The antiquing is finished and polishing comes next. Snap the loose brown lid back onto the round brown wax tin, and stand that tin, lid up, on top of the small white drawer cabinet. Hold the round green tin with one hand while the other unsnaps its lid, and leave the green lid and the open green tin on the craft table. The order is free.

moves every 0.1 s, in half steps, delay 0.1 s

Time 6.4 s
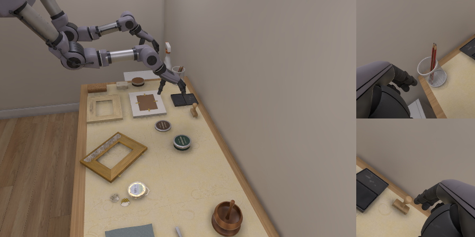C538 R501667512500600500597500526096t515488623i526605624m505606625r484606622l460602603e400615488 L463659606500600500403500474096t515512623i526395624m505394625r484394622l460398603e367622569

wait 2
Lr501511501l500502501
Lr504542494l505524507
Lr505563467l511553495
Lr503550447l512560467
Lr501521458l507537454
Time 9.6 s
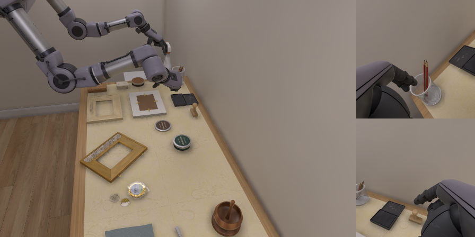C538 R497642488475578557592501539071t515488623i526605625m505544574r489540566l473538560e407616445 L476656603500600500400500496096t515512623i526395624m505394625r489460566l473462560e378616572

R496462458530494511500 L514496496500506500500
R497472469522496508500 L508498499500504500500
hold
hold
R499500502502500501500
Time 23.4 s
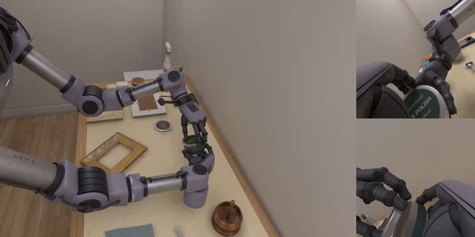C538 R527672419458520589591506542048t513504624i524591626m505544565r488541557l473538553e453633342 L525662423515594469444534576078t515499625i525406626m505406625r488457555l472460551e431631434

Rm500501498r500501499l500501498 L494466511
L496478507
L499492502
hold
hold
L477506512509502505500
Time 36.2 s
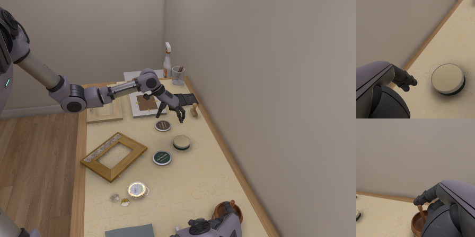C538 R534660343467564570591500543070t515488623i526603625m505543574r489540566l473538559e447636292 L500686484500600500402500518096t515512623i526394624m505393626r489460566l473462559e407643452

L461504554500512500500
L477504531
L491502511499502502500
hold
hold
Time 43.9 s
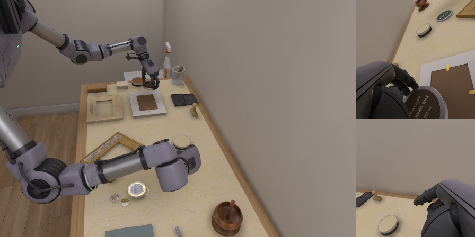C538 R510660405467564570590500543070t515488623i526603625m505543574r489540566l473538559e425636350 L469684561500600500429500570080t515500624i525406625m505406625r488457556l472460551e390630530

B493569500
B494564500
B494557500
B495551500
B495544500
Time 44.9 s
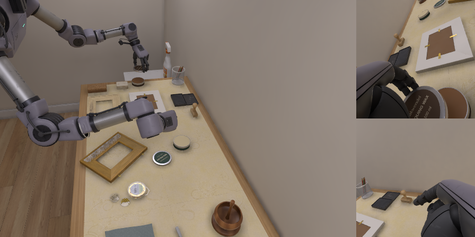C538 R493660451467564570590500543070t515488623i526603625m505543574r489540566l473538559e406636398 L451685606500600500429500570080t515500624i525406625m505406625r488457556l472460551e371630579

hold
hold
hold
hold
hold
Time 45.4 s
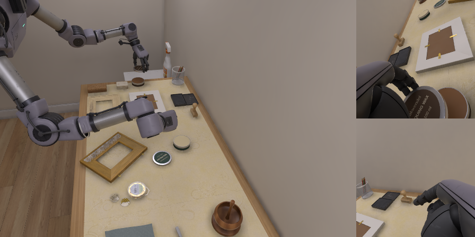C538 R493660451467564570590500543070t515488623i526603625m505543574r489540566l473538559e406636399 L451685606500600500429500570080t515500624i525406625m505406625r488457556l472460551e371630579

hold
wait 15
L494516479501500498500
L486534460504500495500
L482546452
L486542463503500497500
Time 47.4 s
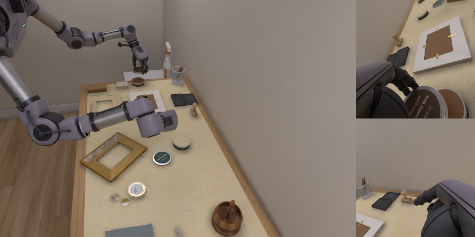C538 R493660451467564570590500543070t515488623i526603625m505543574r489540566l473538559e406636399 L450688602501600501429500570080t515500624i525406625m505406625r488457556l472460551e367633577

L494540479
L496538492501502498500
L498526499
hold
hold
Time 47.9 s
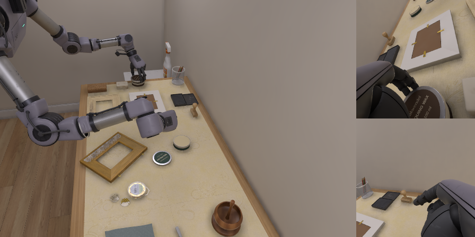C538 R493660450467564569590500543070t515488623i526603625m505543574r489540566l473538559e406636399 L448698597503600502429500571080t515500624i525406625m505406625r488457556l472460551e364637573

hold
hold
L500500500
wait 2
L501504498
L503508497
L503512497498500499500
L501512498t503476500i499512501
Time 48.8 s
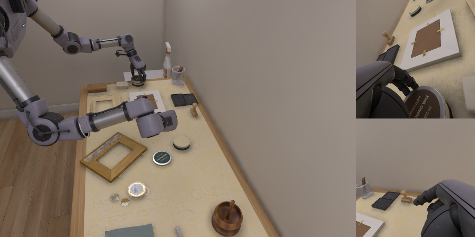C538 R493660451467564570590500543070t515488623i526603625m505543574r489540566l473538559e406636399 L448699597503600503429500571080t515500624i525406625m505406625r488457556l472460551e365637573

L500512500
L500512500
hold
hold
hold
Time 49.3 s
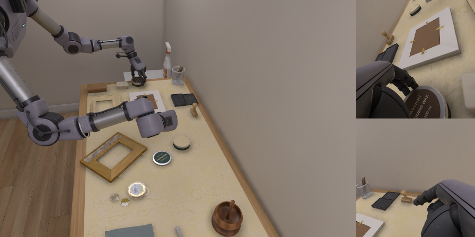C538 R493660451467564570590500543070t515488623i526603625m505543574r489540566l473538559e406636399 L448701597504600502429501571080t516500624i525406626m505406625r488457556l472460551e366637572

hold
hold
Lt501476500
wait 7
Lt500476500
hold
Lt501473499i499514501m500512499
L498508499t502462496i499520500m500518498
L500510500t503460496i499521500m500519498
L498514499i499521500
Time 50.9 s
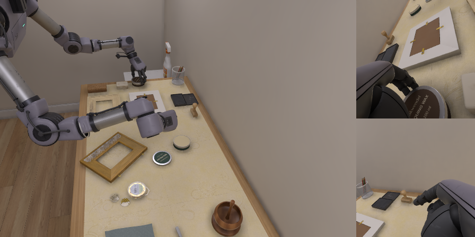C538 R493660451467564570590500543070t515488623i526603625m505543574r489540566l473538559e406636399 L448701597504600502429501571079t515500624i525406625m505406625r488457556l472460551e366637572

L498516499i499521500
L496520499
L497522497
L497522497
L496522499
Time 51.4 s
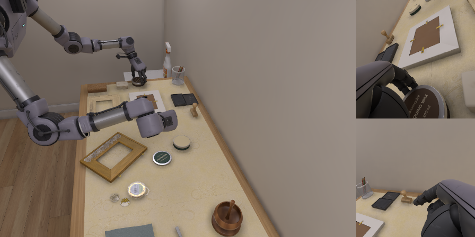C538 R493660451467564570590500543070t515488623i526603625m505543574r489540566l473538559e406636399 L449702597504600502429502571078t515500624i525406625m505407625r488457556l472460551e366637572

L494522498
hold
hold
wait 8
L493508496
L493498496
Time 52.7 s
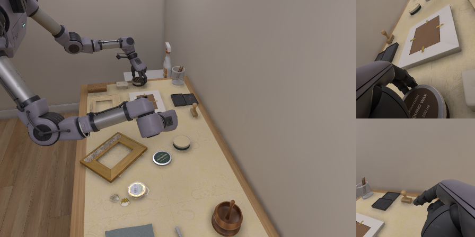C538 R493660451467564570590500543070t515488623i526603625m505543574r489540566l473538559e406636399 L449702597504600502429502571078t515500624i525406625m505407625r488457556l472460551e367636572

L494488498
L497478497
L502468501
L502462501
L502450501
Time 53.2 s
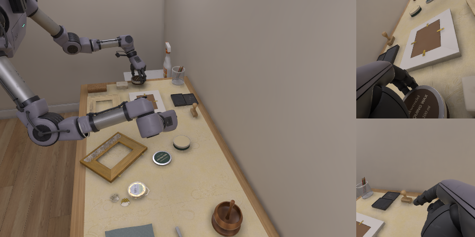C538 R493660451467564570590500543070t515488623i526603625m505543574r489540566l473538559e406636399 L448698597503600502429501571078t514500624i525406625m505407625r488457556l472460551e365637573

L500440500
L500440500
L500452500
L500472500
hold
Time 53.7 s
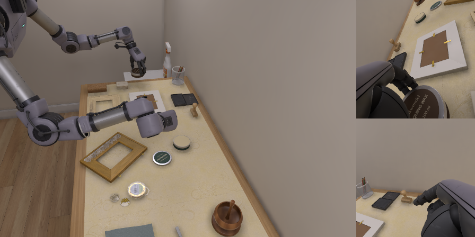C538 R493660451467564570590500543070t515488623i526603625m505543574r489540566l473538559e406636399 L448685597504600502429501571078t514500624i525406625m505407625r488457556l472460551e362637575

L500498500
Lt504460495i498520500
hold
hold
hold
hold
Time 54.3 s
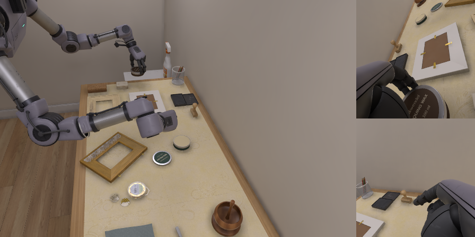C538 R493660451467564570590500543070t515488623i526603625m505543574r489540566l473538559e406636399 L448683597503600502429501571078t515499624i525406625m505406625r488457556l472460551e362637576

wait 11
L498498496500484500500
L494496492500470500500
L489498491500464500500
L491498492500464500500
L492498494500464500500
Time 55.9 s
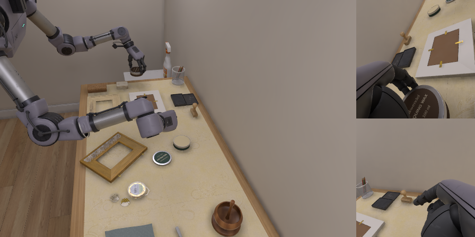C538 R492660451467564569590500543070t515488623i526603625m505543574r489540566l473538559e406636399 L447683596503600503416501555078t515499624i525406625m505406625r488457556l472460551e356640574

L491498492500464500500
L489498491500464500500
L492498491500464500500
L492496491500464500500
L491496492500464500500
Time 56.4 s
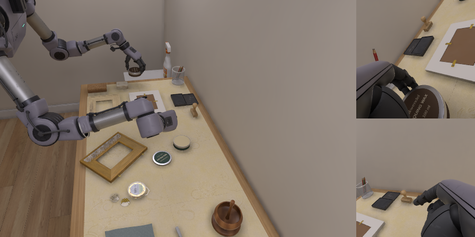C538 R493660451467564569590500543070t515488623i526603625m505543574r489540566l473538559e406636399 L444683594502600503403501525078t515499624i525406625m505406625r488457556l472460551e349645568

L491498492500464500500
L494498492500466500500
L495498493500478500500
hold
hold
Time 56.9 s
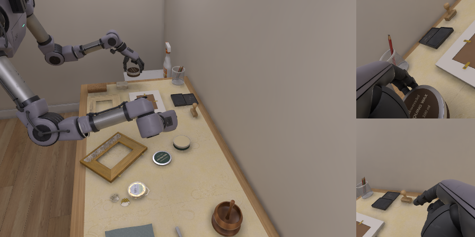C538 R493660450467564569590500543070t515488623i526603625m505543574r489540566l473538559e406636399 L442682592501600503400501499078t515499624i525406625m505406625r488457556l472460551e345648560

hold
hold
B501501500
B503508500
B507519500
B511531500
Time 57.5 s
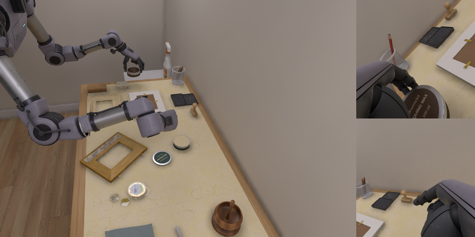C538 R493660452467564569590500543070t515488623i526603625m505543574r489540566l473538559e406636400 L443682593501600503400501499078t515499624i525406625m505406625r488457556l472460551e345648561

B514542499
B517549499
B520557499
L502498504 B522561500
B523563499
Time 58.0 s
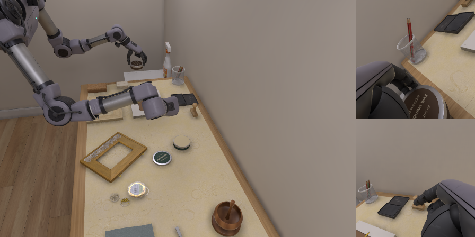C538 R494660478467564570591500542070t515488623i526603625m505543574r489540566l473538559e407636423 L445682619501600503400501499078t515499624i525406625m505406625r488457556l472460551e347648584

B523564499
B522563499
B520558500
B518551500
B516544499
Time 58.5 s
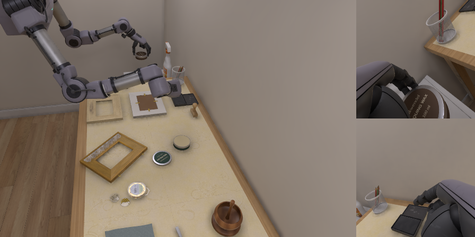C538 R497660512467564570591500542070t515488623i526603625m505543574r489540566l473538559e410636458 L447682654501600503400501499078t515499624i525406625m505406625r488457556l472460551e350648619

B512534499
B509524500
B504512500
hold
hold
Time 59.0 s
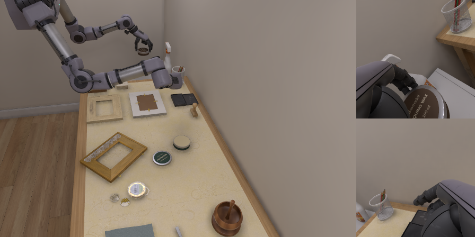C538 R498660526468564570591500542070t515488623i526603625m505543574r489540566l473538559e411636475 L449682668501600503400501500078t515499624i525406625m505406625r488457556l472460551e352648636

hold
hold
hold
hold
hold
hold
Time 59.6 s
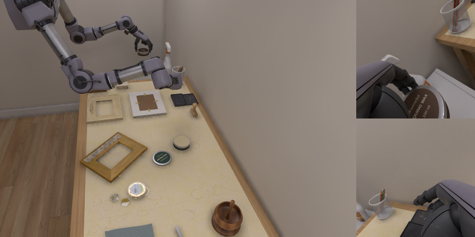C538 R498660525468564570591500542070t515488623i526603625m505543574r489540566l473538559e411636474 L449682667501600503400501500078t515499624i525406625m505406625r488457556l472460551e352648636

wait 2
L500526500
L500556500
L497582500
L497594500
L497600500
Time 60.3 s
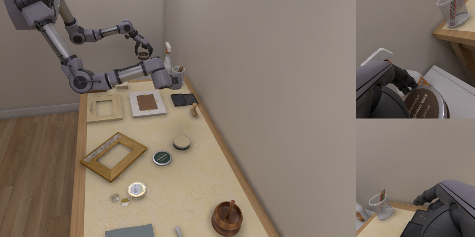C538 R498660525468564570591500542070t515488623i526603625m505543574r489540566l473538559e411636474 L449692667501600503400501500078t515499624i525406625m505406625r488457556l472460551e351649634

L498602499
L499600502
L499600502
L500586500
L498574499
